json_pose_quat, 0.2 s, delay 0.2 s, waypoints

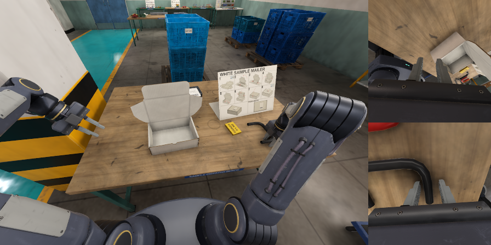R 380 -535 13, 0 1 -100, -100 -7 0, 38. L 417 298 200, 4 -50 -87, 75 -56 35, 27. Base. Camera 51 -11 592, 68 -9 -73, -13 -99 0
{"right": {"position": [0.380, -0.535, 0.013], "rotation": [0.001, -0.730, 0.683, 0.004], "gripper": 0.038}, "left": {"position": [0.417, 0.298, 0.200], "rotation": [0.242, 0.879, 0.401, -0.089], "gripper": 0.027}, "base": [0.000, 0.000, 0.000]}

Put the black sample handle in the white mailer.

{"right": {"position": [0.379, -0.535, 0.013], "rotation": [0.001, -0.734, 0.679, 0.001], "gripper": 0.000}, "left": {"position": [0.418, 0.297, 0.200]}}
